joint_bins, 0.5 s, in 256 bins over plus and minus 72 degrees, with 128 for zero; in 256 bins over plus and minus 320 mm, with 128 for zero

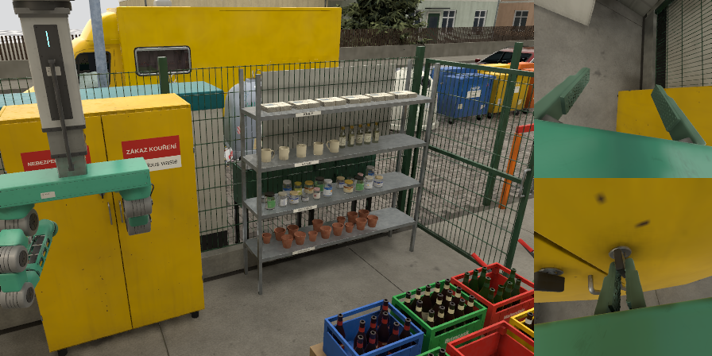R joints 0 30 33 42 20 -63 17, 806 -219 1181, 79 5 -62, 2 -100 -6, 10. L joints -17 -55 40 128 95 120 -126, 300 317 1124, 36 61 -71, 93 -13 36, 104. Torso joints 461. Base. Camera -1819 -99 2238, 86 -37 -36, -39 -92 0

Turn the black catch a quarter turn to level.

136 128 127 125 163 131 128 0 128 128 128 128 128 128 128 255 128 128 128 128
